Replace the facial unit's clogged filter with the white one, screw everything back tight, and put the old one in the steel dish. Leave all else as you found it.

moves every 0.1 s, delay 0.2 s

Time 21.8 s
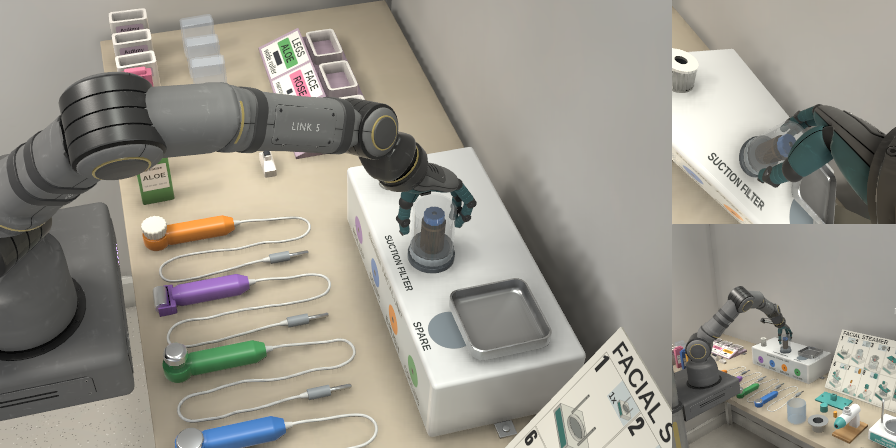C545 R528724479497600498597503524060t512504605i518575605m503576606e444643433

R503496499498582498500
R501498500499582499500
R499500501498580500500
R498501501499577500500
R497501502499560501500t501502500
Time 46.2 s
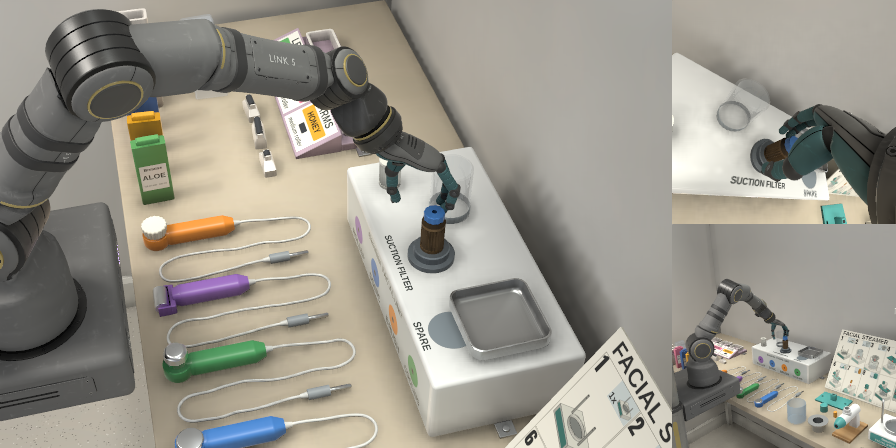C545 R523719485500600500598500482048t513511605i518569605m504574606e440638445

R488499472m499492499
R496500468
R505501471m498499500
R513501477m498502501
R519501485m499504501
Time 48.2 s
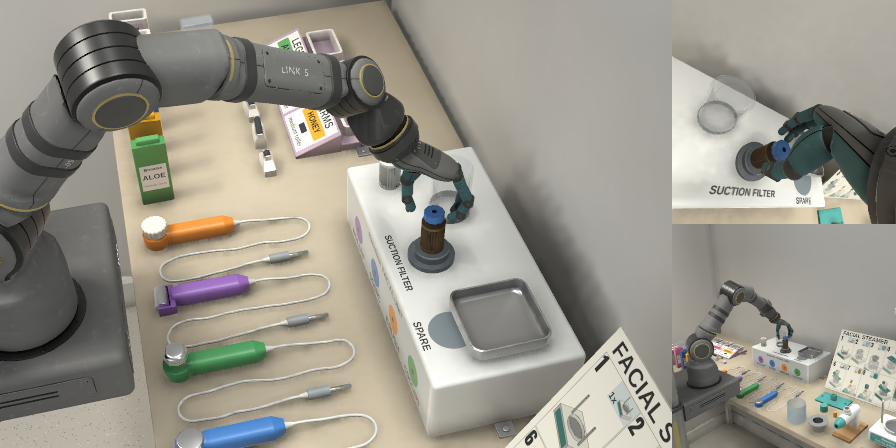C545 R529719479500600500598500482043t513511605i518568606m504566605e442640443

Rm500501500
hold
Rt500503500i500497500m500497500
Rt500505500i500495500m500494500
Ri500495500
Rt500505500i500494500m500494500
Rt500504500i500494500m500494500
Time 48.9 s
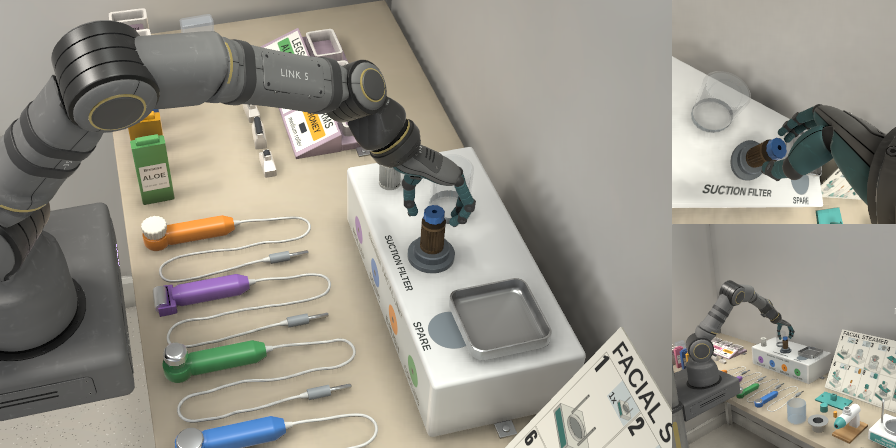C545 R529719478500600500598500482040t513513605i518566606m504565606e442640442

Rt500504500i500494500m500494500
Rt500504500i500494500m500494500
Rt500505500i500494500m500494500
Rt500505500i500499500m500494500
Rt500505500m500499500
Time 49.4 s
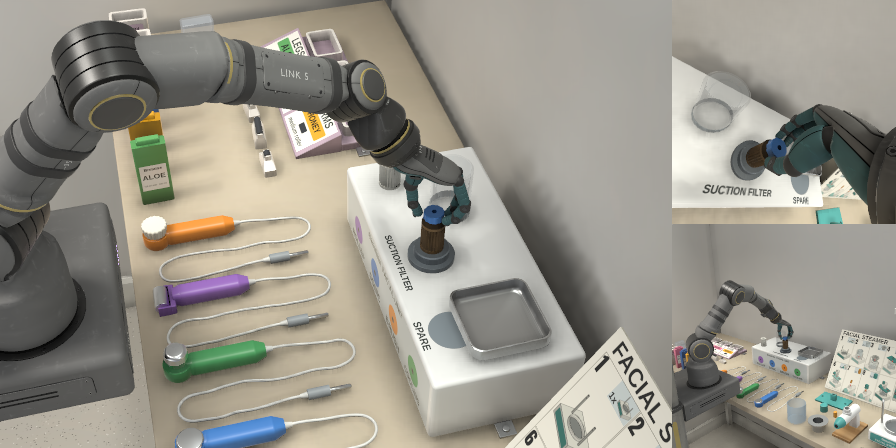C545 R529719478500600500598500482026t513519605i518557606m504556606e442640442

Rt500503499i499495499m500498499
Rt500508498i499491498m500496498
R500500500500499500500t500509497i499490497m500494497
R500498500500494500500t500510497
R499497500500489500500
R499495499501484500500t501512497i500491497
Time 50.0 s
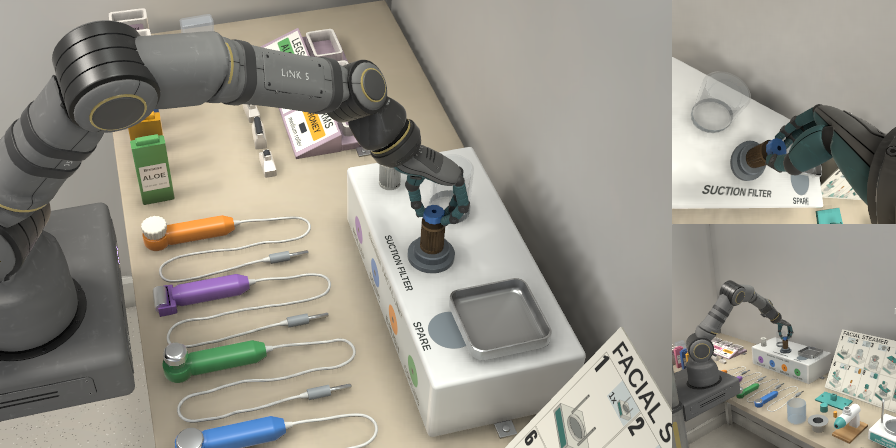C545 R529719478500600500599500483020t513522604i518555605m503554605e442640442

R499495499501482500500t501513496i500490497
R500495499500486500500t501513497
R500496499500491500500i499490497
Rt501510498i499491498
Rt500508498i499492498m501496499
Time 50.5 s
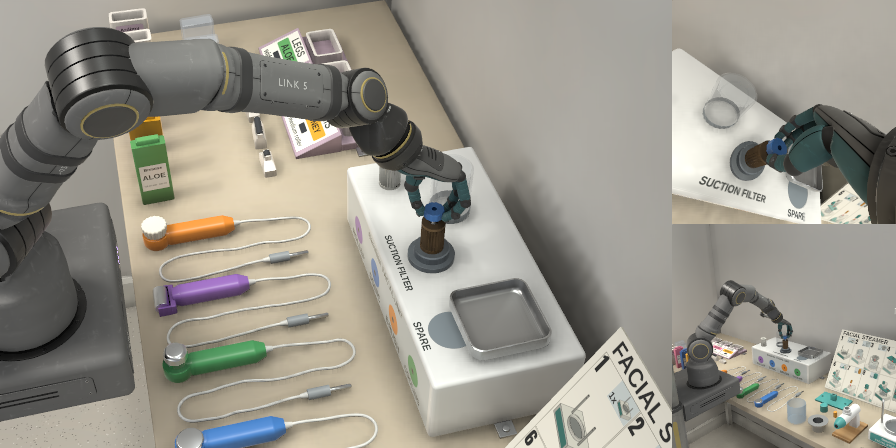C545 R529718478500600500600500502019t513523604i519555605m503554605e441639438

hold
hold
R501489500500501500500
R503479500500504500500t501510497m500495498
R512478501500515500500t501510498e505503508
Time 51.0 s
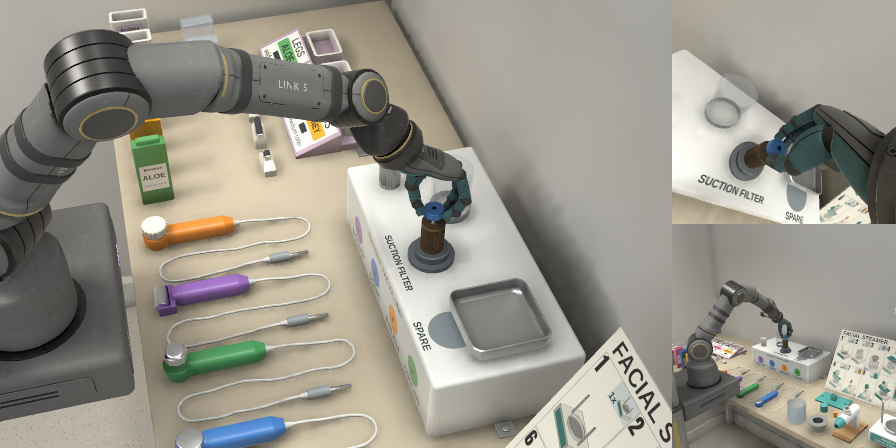C545 R529717478500600500600500503020t513522604i519555606m504554606e441639438

R523485503500528500500t501510498i499493498m500496499e517513518
R533494504500539500500
R539501505500545500500
R539509504500546500500t501511497m500496498
R536519504499543499500t501513497i499492498
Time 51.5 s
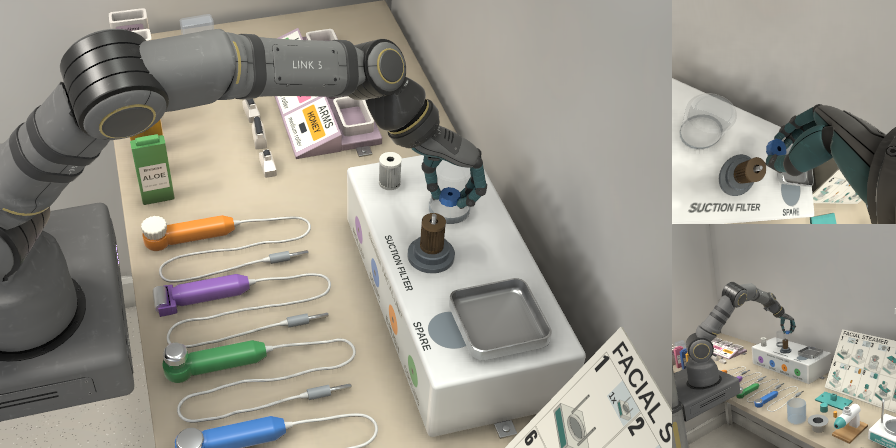C545 R537712479499600501596501470020t513521604i518554605m503553606e447644444

R525535503499532499500t502514496i499491497m500495498
R514549502
R505555500
R502554499t501511497i499492498m501496498
R501543500500501500500t500509498i499493498m501497499
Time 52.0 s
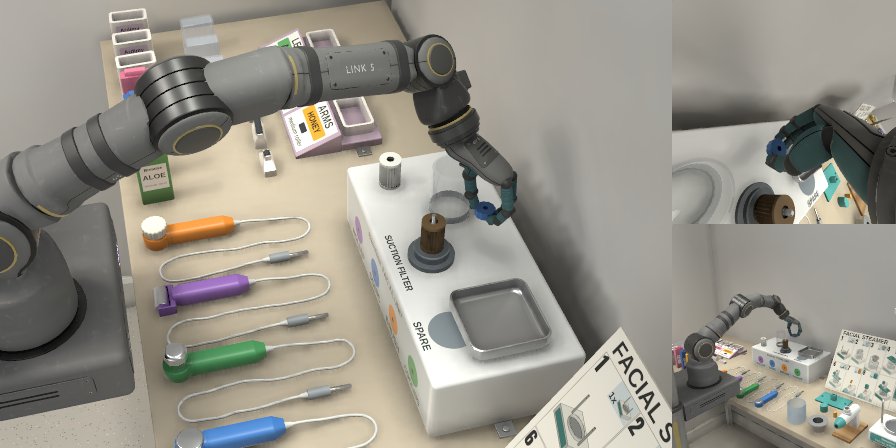C545 R546722481500600500577500436019t513522604i518554605m503553605e457659456

R500531499
hold
R499508499
hold
R500501500
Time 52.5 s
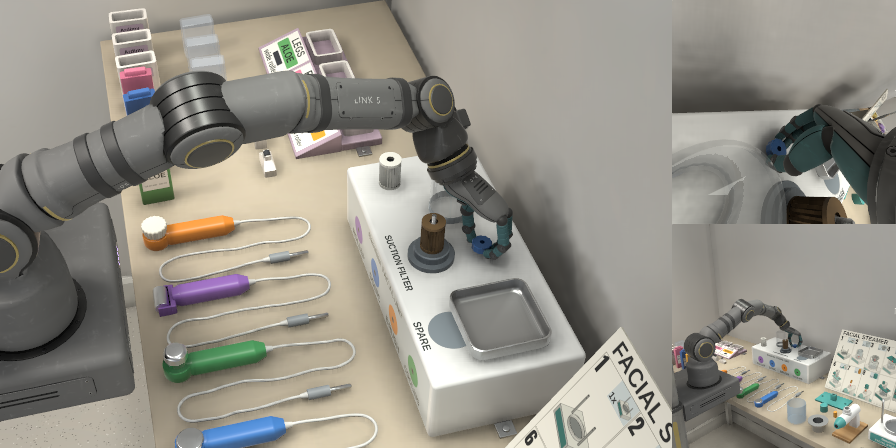C545 R546736480500600500576500435020t513521604i518554605m504553605e460665458

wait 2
R500500499500501500500t500508498i500495499m500497499
R500500499500502500500t500503500i500498500m500499500
R500500499500503500500t500499500i500501500m500501500
R500500500500503500500t500499500i500501500m500502500
R500500500500503500500t500498500i500502500m500502500
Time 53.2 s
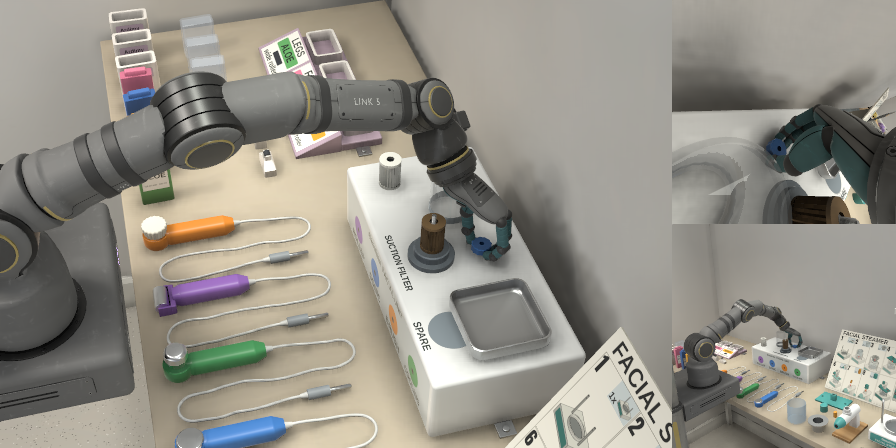C545 R546736480500600500576500435021t513521604i518555606m504553606e460666458

R500498500500503500500t500498500i500503500m500503500
R500486499t500494500i500507500m500507500e500498498
R500471499t500490500i500511500m500512500e497491496
R500453499t500489500i500513500m500514500e494484495
R498441499501502498500t500493500e490477495
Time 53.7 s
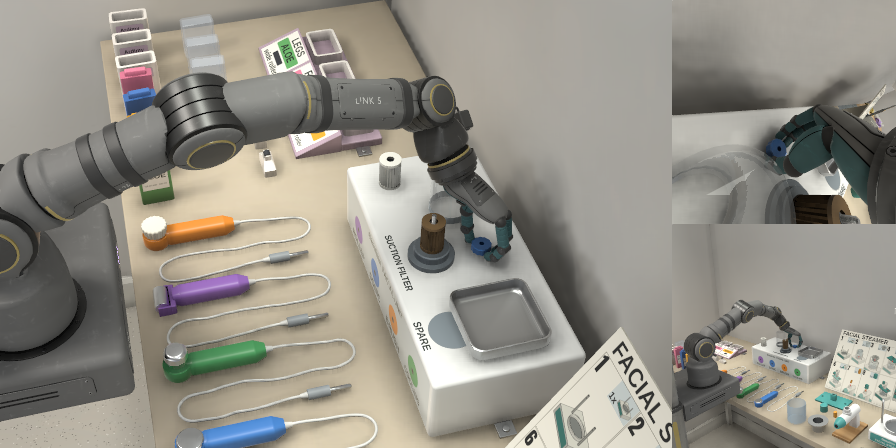C545 R546736481500600500573500432028t513518605i518558606m504557606e460666459

R487441497505508492500
R474448495509516484500
R460464492513523476500
R451480490516528471500
R447492489518531469500
